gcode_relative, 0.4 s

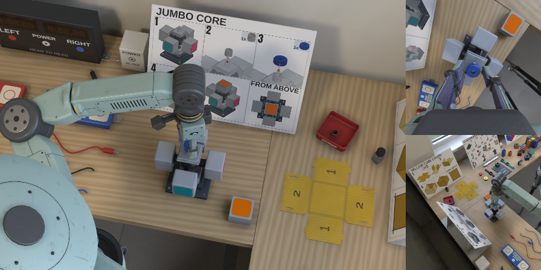R 619 27 927, 0 0 -100, -69 -72 0, 39. Base. Camera 6 -380 2278, 42 25 -87, 54 -84 1

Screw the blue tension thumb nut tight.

G91 G1 X0.0 Y0.0 Z0.0 A0.0 B0.0 C40.3 S38.9
